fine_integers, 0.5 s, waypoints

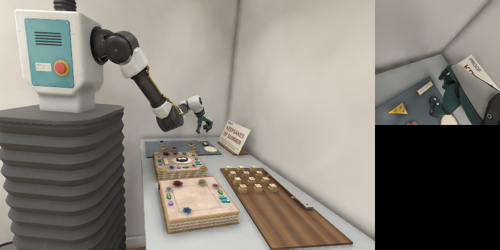R 506 -505 73, 0 1 -100, 72 -70 0, 38, tips 15 10 114, 15 83 115, 6 44 74, -10 40 66, -22 39 60. Base. Camera -704 -465 398, 97 5 -23, 6 -100 5
50602,-50536,7336,-28869,-12203,-128,3802,1458,1031,11440,1504,8283,11490,620,4382,7422,-975,4008,6623,-2173,3891,5994,0,0,0

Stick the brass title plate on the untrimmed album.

52208,-50618,6488,-30894,-5412,-10,3811,1452,1023,11439,1505,8299,11493,575,4390,7372,-975,4008,6630,-2157,3893,6004,-21,0,0
